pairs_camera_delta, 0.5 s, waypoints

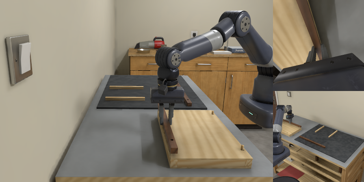R 103 106 910, -1 96 27, -100 -1 -1, 19. Base. Camera 409, 1 -96 -27

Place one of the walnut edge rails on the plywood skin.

position x=+1 y=+2 z=+0 rotation rx=+0.0 ry=+0.1 rz=+0.1 grip=-19 | base forward=+0 left=+0 turn_left=+0.0
